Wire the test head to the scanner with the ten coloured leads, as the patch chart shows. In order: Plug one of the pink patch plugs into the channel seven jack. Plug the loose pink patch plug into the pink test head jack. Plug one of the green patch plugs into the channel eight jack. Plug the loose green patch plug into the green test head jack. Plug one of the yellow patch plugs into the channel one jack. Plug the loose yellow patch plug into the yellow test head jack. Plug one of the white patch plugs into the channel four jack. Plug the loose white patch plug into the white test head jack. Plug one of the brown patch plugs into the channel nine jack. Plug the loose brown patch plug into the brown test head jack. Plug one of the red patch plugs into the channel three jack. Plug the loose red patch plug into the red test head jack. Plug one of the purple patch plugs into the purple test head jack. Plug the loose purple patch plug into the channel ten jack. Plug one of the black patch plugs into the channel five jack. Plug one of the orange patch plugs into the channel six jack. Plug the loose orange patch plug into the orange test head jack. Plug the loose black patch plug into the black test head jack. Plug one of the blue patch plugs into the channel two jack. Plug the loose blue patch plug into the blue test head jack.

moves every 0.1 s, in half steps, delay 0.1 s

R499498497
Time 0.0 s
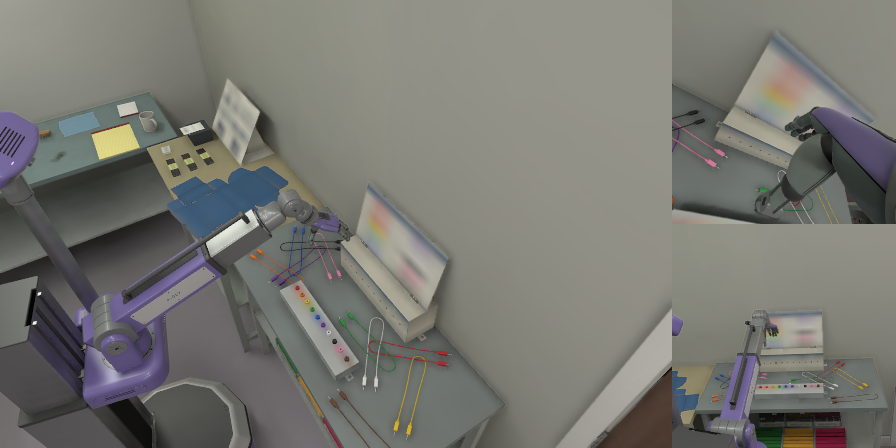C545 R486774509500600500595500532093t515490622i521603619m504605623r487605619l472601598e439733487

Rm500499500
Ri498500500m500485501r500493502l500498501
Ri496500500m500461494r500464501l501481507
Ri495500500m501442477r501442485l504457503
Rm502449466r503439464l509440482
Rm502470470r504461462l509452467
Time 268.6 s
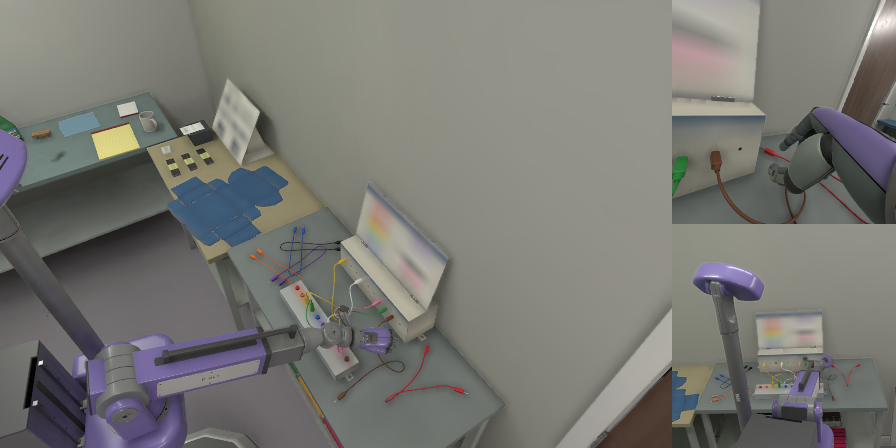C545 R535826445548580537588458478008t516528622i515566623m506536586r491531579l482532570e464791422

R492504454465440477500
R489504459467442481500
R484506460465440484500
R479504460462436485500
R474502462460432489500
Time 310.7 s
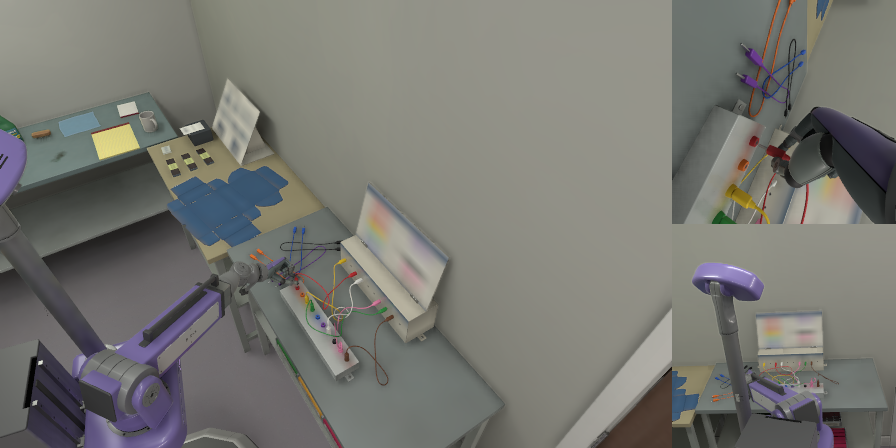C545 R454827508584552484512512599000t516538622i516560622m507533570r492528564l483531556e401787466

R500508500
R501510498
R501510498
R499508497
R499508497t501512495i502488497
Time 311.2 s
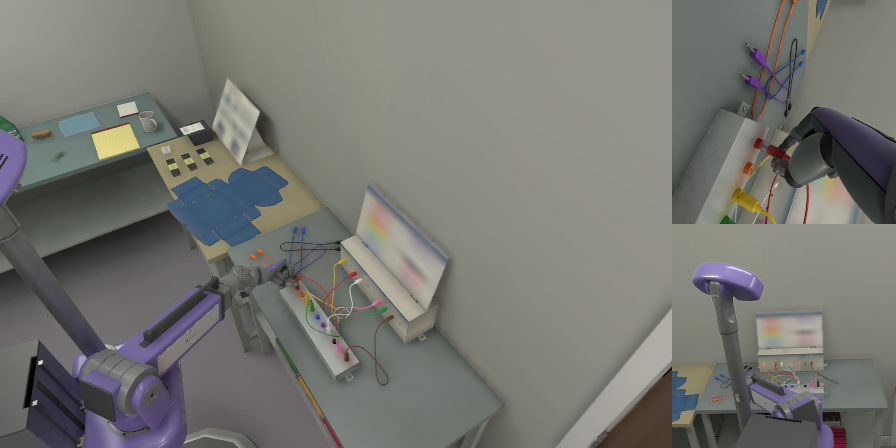C545 R454829508584551485512509599000t516538622i516560622m507533570r492528564l483531556e401790466

R501498498t502516493i503484495
Rt503517493i503482494
Rt502518493i503480494
hold
hold
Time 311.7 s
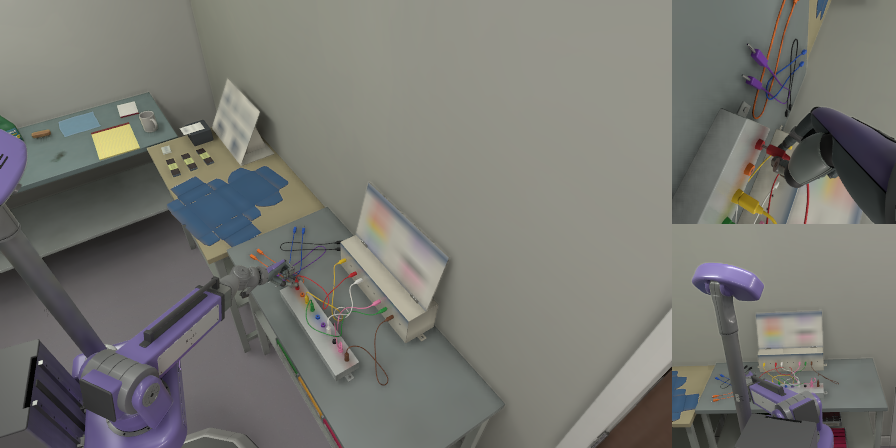C545 R454830508584551485512509599000t517538621i517560622m507533570r492528564l483531556e401790466

hold
R500502496503500499500t501521491i501480493
R499504495507500500500t502529484i502471487m500500501
R500508493510500499500t504537477i504463480
R500510493512500500500t505538475i504461478
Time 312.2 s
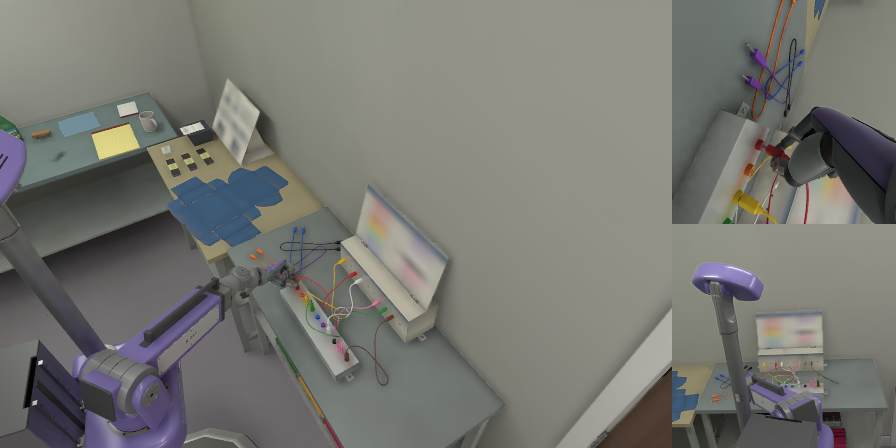C545 R454830508585551486512507599000t517538622i521559622m507533570r492528564l483531556e401790465

R500512493514500499500
R501512494514500499500m500500499
R502514492514500499500
R502516492514500499500
R502516492514500499500
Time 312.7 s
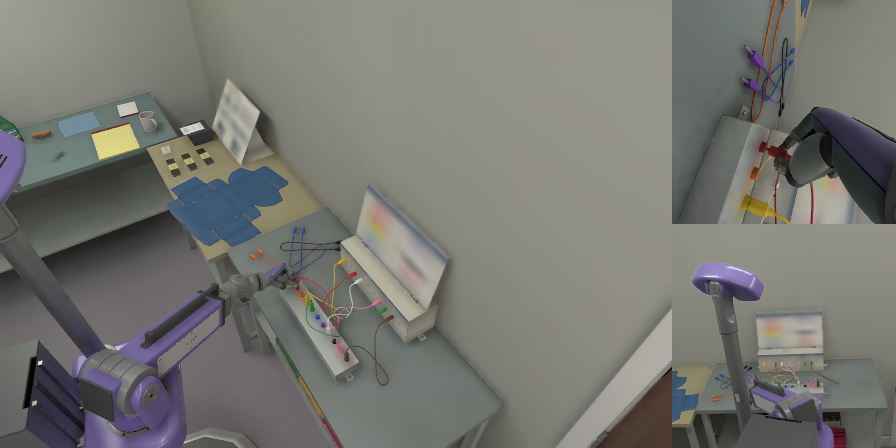C545 R454832507585552492512495599000t513541621i516561622m507533570r492528564l483531556e401794462

R501516494512500500500t510534479
R501518494509500501500t509534478
R501516494507500500500
R504512493
R504512493
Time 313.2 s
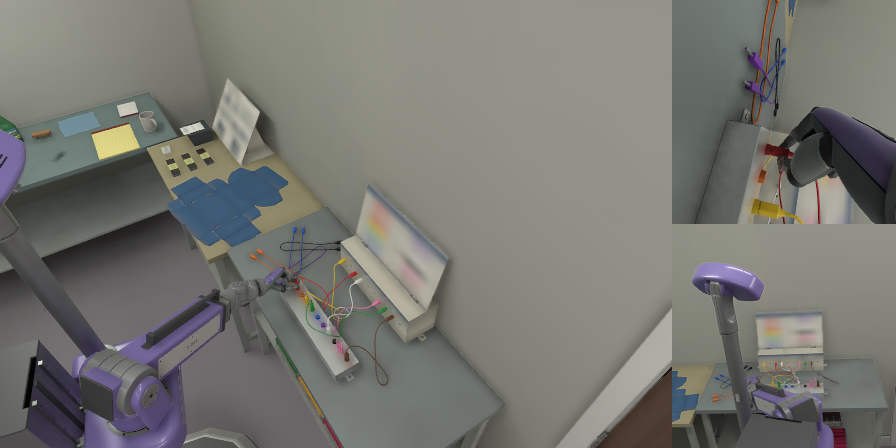C545 R453834507586551498512485598000t510544619i516563622m507533570r492528564l483531556e400799459

Rt511530480
hold
hold
R504504498492500502500t506517492i504475493r500500499
R503500499485500503500t500500501i499500500r500500501l500500499
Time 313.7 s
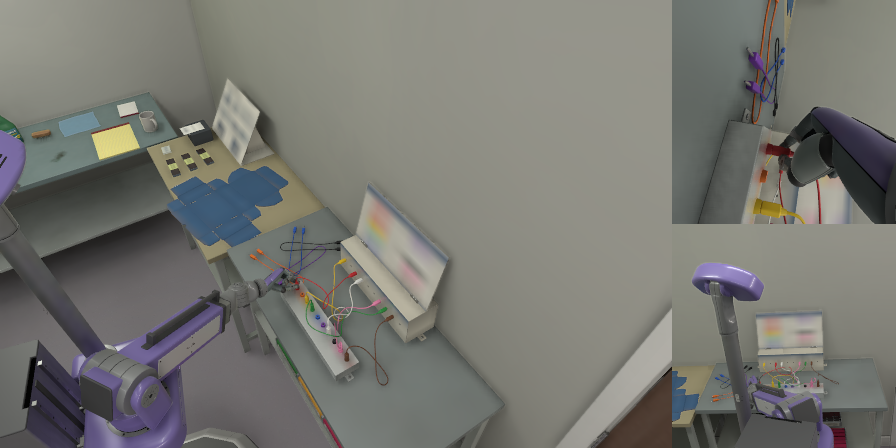C545 R453834507586551498512484598000t509545618i515565623m507533570r492528564l483531556e400799459

R504498500477500503500t500499500i500501500r499500500l499500500
R504496500476500502500i500501500r500500499l500500501
R504496500483500502500t500500499i500501500r500500499l500500501
Rl501500500
R501498498t500496499i500504500m500500501r500500501l501500501
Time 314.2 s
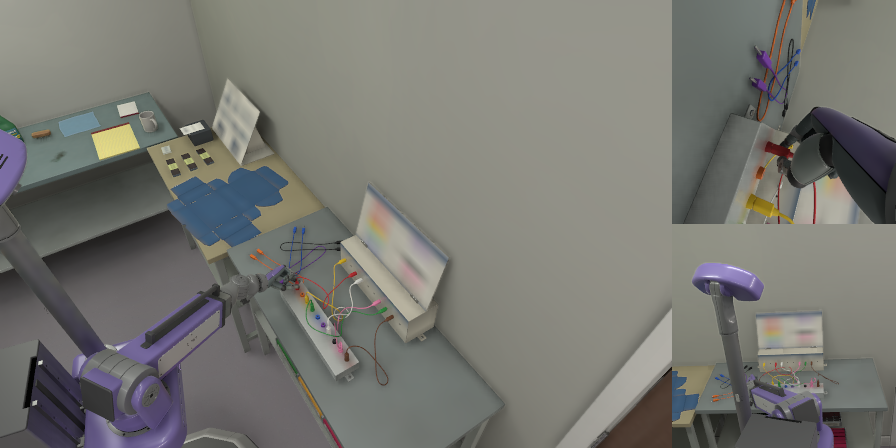C545 R454834507585552490512499599000t510542619i515567623m507533570r492528564l483531556e401795462

Rt502488501i500505500m500502505r500501505l500499505
Rt504486502i500504500m500501510l500500509
Rt504490503i500501500m500502512r499501504l500500506
Rt503496502i500498500m500501507r499502507l500502509
Ri500497500m499502505r499502507
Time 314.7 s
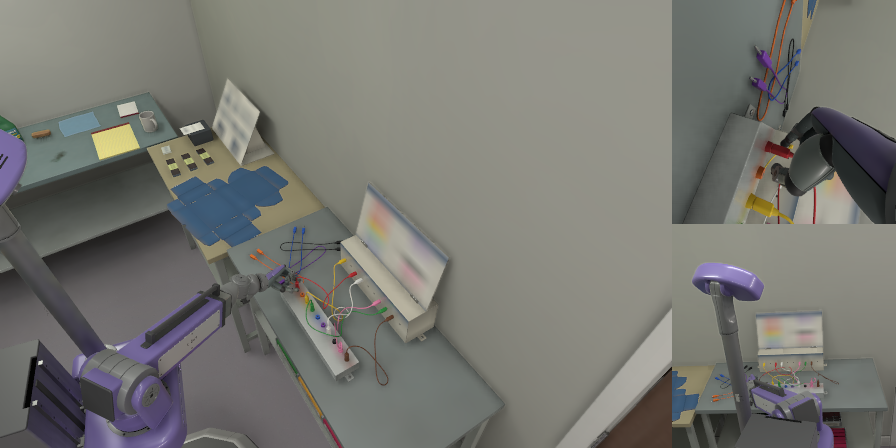C545 R454834507585552490512500599009t514529621i515572623m507534581r492529571l482530563e401795462

R501500498i500496500m499501503
Rm500501503
Ri500498500m500501503r500500501l500501502
hold
hold
R494492499
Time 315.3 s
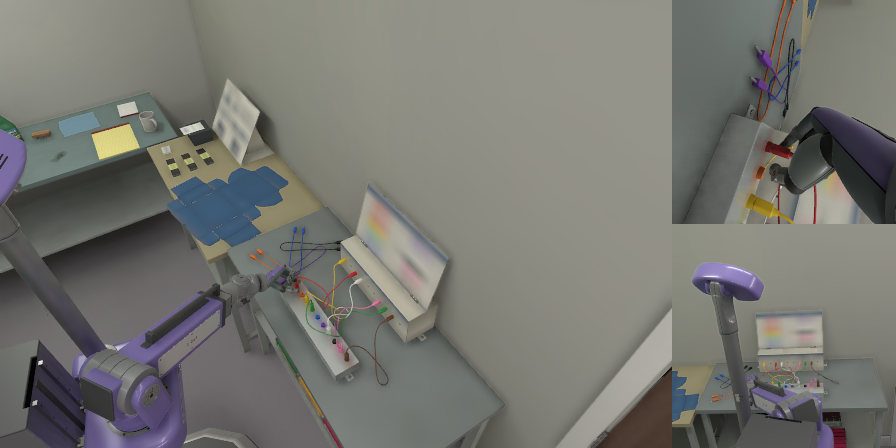C545 R454834507585552490512500599008t515529622i515567623m506536586r491531578l482532570e401795462

R487488502
R480488502
R474492501502500501500
R468492500504500500500
R463492500507500500500
